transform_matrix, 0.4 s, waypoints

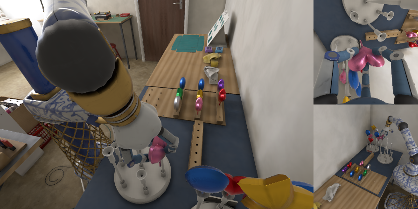R 525 -335 297, 19 25 -95, 50 81 32, 37, tips 0 -27 146, 22 13 146, -24 14 147. Base. Camera 601 -533 600, -23 73 -64, 97 25 -7
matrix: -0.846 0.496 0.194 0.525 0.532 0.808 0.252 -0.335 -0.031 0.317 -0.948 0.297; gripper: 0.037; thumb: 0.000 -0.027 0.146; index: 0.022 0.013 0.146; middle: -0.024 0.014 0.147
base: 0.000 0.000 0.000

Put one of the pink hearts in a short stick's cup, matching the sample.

matrix: -0.841 0.503 0.196 0.467 0.539 0.807 0.242 -0.341 -0.036 0.310 -0.950 0.248; gripper: 0.022; thumb: 0.000 -0.025 0.146; index: 0.020 0.014 0.146; middle: -0.020 0.010 0.145
